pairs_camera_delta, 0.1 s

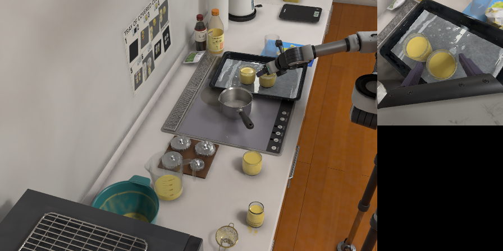R 352 -242 1881, -29 14 95, 88 -36 32, 88. Base. Camera 1196, -6 -74 -67

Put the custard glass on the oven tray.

position x=-12 y=-17 z=-38 rotation rx=-0.5 ry=-1.9 rz=-2.1 grip=+4 | base forward=+0 left=+0 turn_left=+0.0
